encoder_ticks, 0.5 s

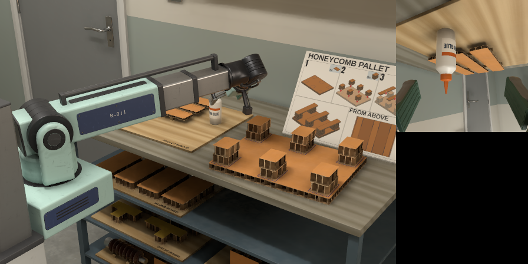R joints 22 94 89 89 48 -92 94, 707 -83 152, 29 68 -67, -92 40 0, 92. Torso joints 622. Camera -731 -1151 843, 70 58 -41, 63 -78 -2
2298,3115,89,89,2593,1006,3117,92,622

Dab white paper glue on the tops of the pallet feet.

2258,2994,83,83,2822,1221,3067,92,623
